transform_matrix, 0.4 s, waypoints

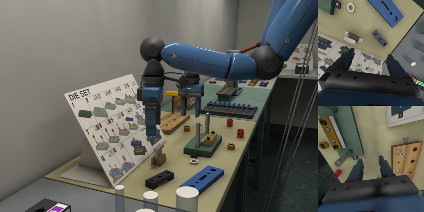R 462 -89 105, 0 0 -100, 96 -29 -1, 46. L 565 271 163, 0 0 -100, 0 100 0, 94. Base. Camera 440 1158 450, 12 -96 -25, -99 -12 0
right matrix: 0.287 0.958 -0.005 0.462 0.958 -0.287 0.004 -0.089 0.002 -0.006 -1.000 0.105; gripper: 0.046
left matrix: -1.000 0.000 0.000 0.565 0.000 1.000 0.000 0.271 0.000 0.000 -1.000 0.163; gripper: 0.094
base: 0.000 0.000 0.000

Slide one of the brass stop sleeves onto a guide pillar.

right matrix: 0.287 0.958 -0.001 0.477 0.958 -0.287 -0.002 -0.167 -0.003 0.000 -1.000 0.061
left matrix: -1.000 0.000 0.000 0.565 0.000 1.000 0.000 0.271 0.000 0.000 -1.000 0.162
